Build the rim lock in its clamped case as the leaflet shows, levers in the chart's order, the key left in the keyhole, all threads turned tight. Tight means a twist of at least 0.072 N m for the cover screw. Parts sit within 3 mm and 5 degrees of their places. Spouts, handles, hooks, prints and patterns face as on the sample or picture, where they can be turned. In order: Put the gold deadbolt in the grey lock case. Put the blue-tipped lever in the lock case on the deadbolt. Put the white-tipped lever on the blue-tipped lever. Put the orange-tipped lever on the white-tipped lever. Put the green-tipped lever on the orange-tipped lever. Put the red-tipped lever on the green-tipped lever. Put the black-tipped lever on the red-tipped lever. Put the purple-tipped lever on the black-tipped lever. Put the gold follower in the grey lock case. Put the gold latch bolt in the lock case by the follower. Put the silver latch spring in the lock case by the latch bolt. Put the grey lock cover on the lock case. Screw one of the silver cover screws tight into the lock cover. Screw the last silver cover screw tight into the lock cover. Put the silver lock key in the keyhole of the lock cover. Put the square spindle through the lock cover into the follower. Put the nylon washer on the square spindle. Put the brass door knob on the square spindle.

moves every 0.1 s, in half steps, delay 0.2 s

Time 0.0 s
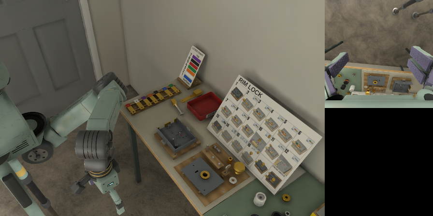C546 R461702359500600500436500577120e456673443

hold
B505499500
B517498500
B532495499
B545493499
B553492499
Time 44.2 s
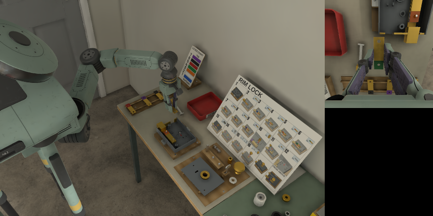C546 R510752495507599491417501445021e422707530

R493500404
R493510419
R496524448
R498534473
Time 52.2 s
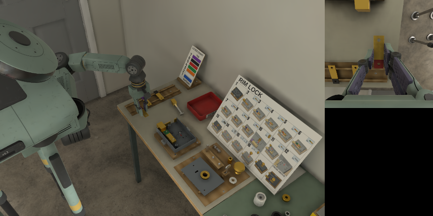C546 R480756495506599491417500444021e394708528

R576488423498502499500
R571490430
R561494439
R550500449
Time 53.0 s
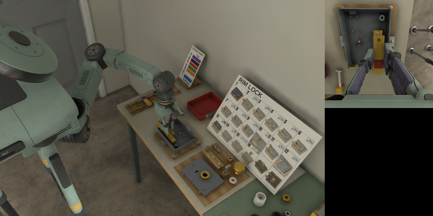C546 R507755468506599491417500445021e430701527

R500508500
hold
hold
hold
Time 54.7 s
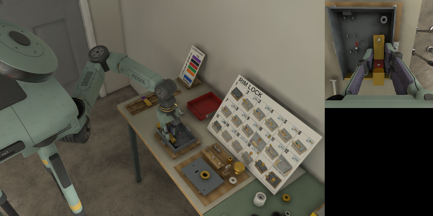C546 R507763468506599491416500445025e431703528

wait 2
R500490500
R499478502
R498462510
R497452523500500500505
R492462549
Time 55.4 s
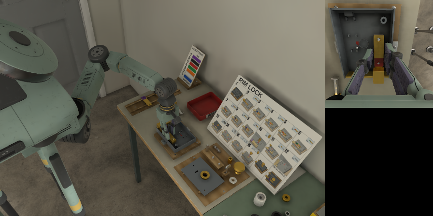C546 R507759468506599491416500445025e430701527

R487484573
R484500595
R482506610
R481506618
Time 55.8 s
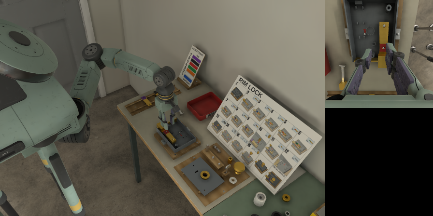C546 R505753481506599490416500445030e420702529

R479508621
R478508619
R478508619
R481508618
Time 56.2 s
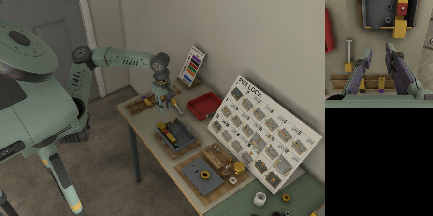C546 R500754506506599490416499445030e408707530

R483508608
R484512595
R487516577
R492526549
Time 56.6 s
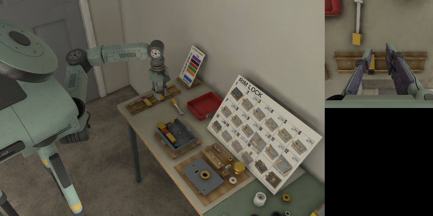C546 R496756531506599490416499445030e403710530

R496536529503500499500
R499532513
R500520504
R500508500
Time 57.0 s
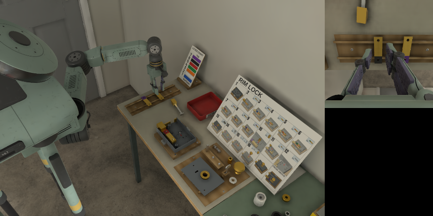C546 R494762541506599490416500445030e402713530

hold
hold
R501506498
R501512498500498500500
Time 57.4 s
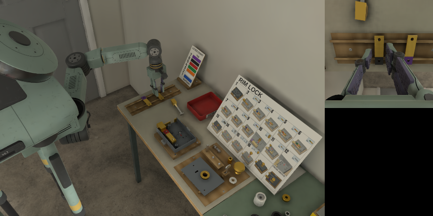C546 R494764541506599491416500445030e402714530

R501518498
R501520498
R501518498
R501510498
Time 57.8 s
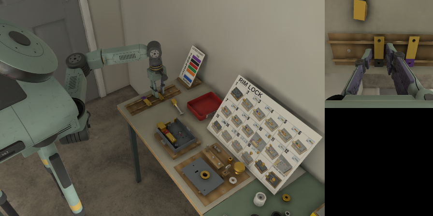C546 R494767541506599491417500444030e402715530

R501504498
hold
R500502500498500499482
hold
R500502500500500500500
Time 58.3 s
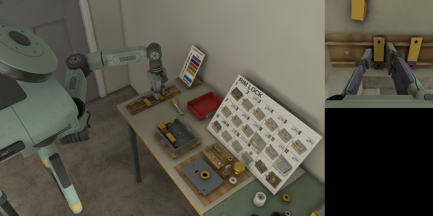C546 R494769540506599491417500444030e402716530

hold
hold
hold
hold
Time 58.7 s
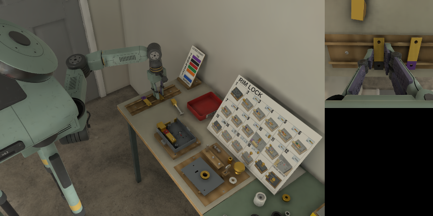C546 R494769540506599490417500444021e402716530

hold
hold
hold
R502490501
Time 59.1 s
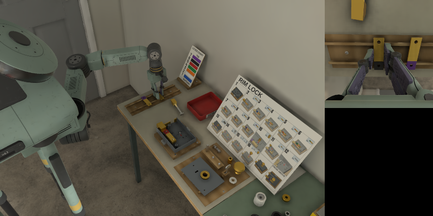C546 R494769540506599490417500445021e402716530

R501478498
R500460489
R504450476
R510458450
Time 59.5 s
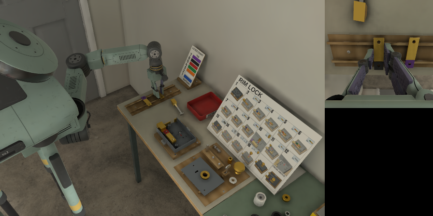C546 R494764540507599490417500444021e402714530

R514472426
R517484403
R521486389
R521488383
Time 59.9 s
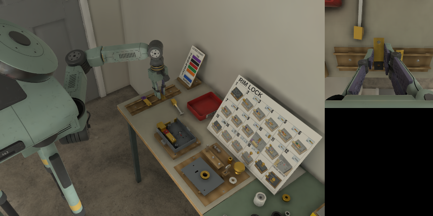C546 R497757524507599491417500444021e404709530

R522488381
R523486379
R522486381
R520488385
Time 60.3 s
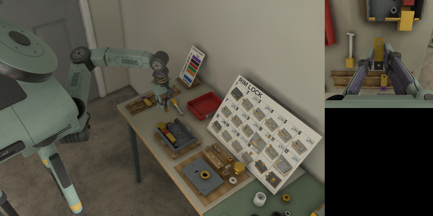C546 R502754498506599491417500444021e412705530

R519490393
R517494407
R514502421
R509518447e539508495
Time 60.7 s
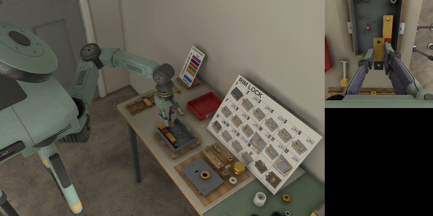C546 R506752475506599491417500444021e425700528

R506530470
R503530488
R502520496
R500508500
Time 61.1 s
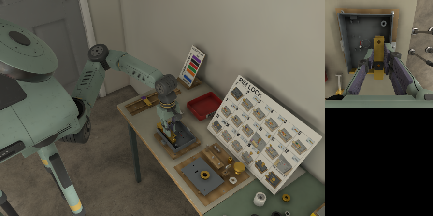C546 R508758467506599490417500444021e431701527

hold
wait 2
R500502500
R500504500499502502500
R500506500
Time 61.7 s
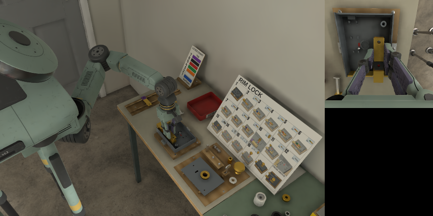C546 R508759467507599490417500444021e431702527

R500508500
R500508500
R500508500
R500508500
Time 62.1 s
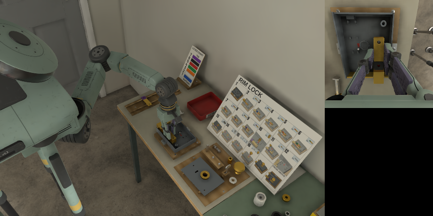C546 R508760467506599490416499445021e432703527

R500506500
R500506500500500500510
R500504500500500500504
hold
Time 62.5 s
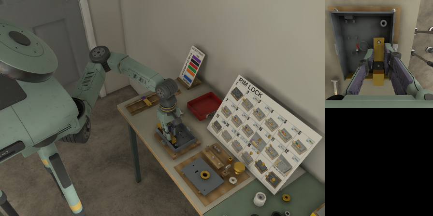C546 R508762467506599490416499445021e432704527

hold
hold
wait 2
R500490500
R499480502
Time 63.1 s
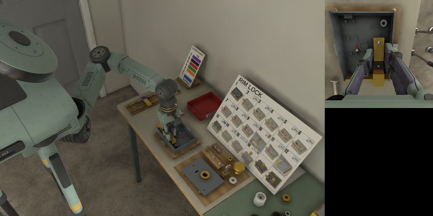C546 R508762467506599490416499445025e432704527

R496464509
R491456522500500500505
R479466543
R472488562
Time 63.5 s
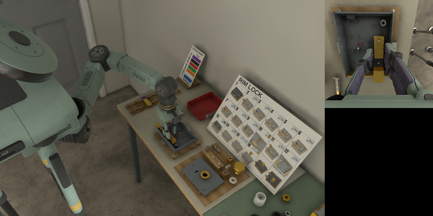C546 R507756468506599490416499445025e429701527

R464502580
R456506594
R453508602
R453508606
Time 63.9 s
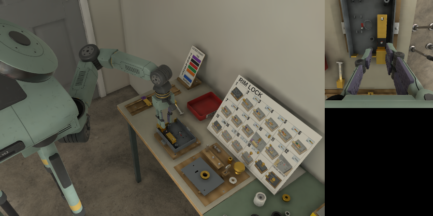C546 R500754483506599490416499445030e413704530

R451508605
R452508603502500501500
R455508596
R459508591
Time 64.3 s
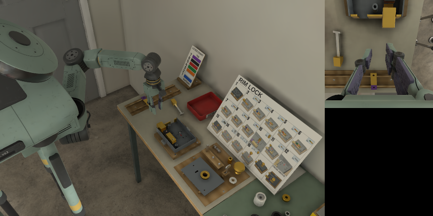C546 R489755507506599489416499445030e396709529

R464510580
R470516566
R480526542
R490534524
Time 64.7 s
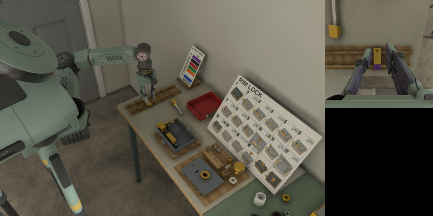C546 R481757525506599490416499445030e387713527

R495528511
R499518502
hold
hold
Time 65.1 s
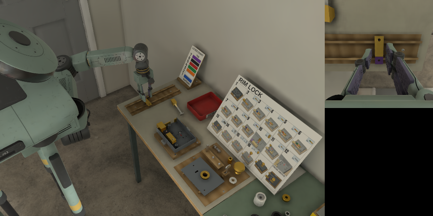C546 R478763530506599490416499445030e386716527

R500500500
hold
hold
R500506500501500498500
R500510500
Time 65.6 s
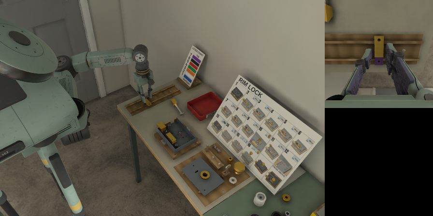C546 R478764530506599490416499445030e386716527

R500516500
R500520500
R500518500
R500512500
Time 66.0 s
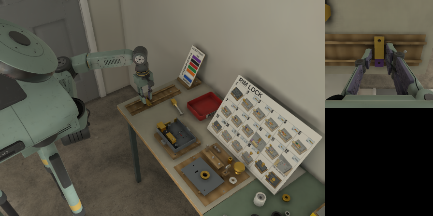C546 R478767530506599490416500445030e385718527

hold
hold
R500500500500500500482
hold
hold
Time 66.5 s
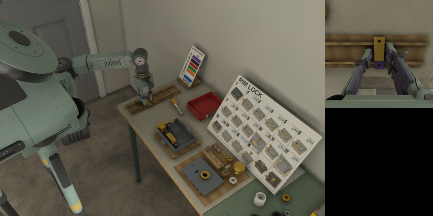C546 R478769530506599490416500445030e385718527

hold
hold
hold
hold
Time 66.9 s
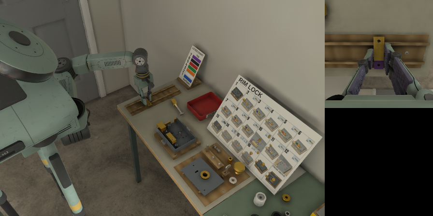C546 R478769530506599490416500445021e385718527

hold
hold
hold
R500492500
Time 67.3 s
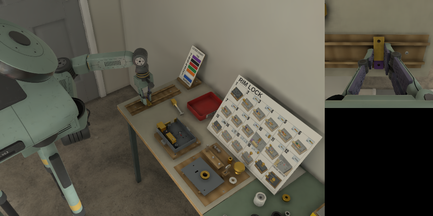C546 R478769530506599491416500445021e385718527

R501480498
R504464491
R509454480
R517460459
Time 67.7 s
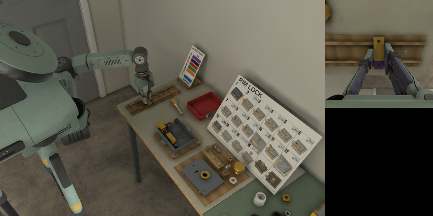C546 R479764529507599491416500445021e385716527

R528474438
R539482419
R544486406
R548488397
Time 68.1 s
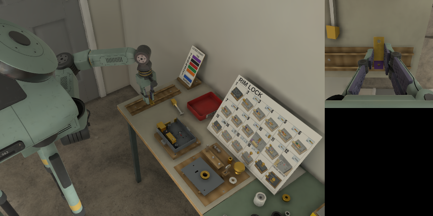C546 R485758517506599491416500445021e391711528

R548488397
R549486395
R548486397
R546488402
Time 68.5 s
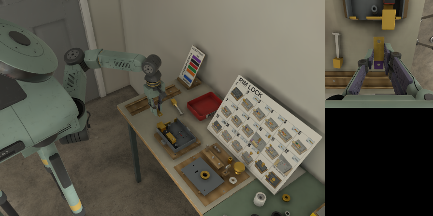C546 R495755494506599491416500445021e407706530

R543490409
R535494423
R529502436
R521516455
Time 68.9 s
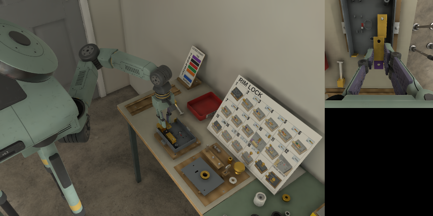C546 R504753474506599491416500445021e424700528

R513528475
R504526491
R501518498
R500508500
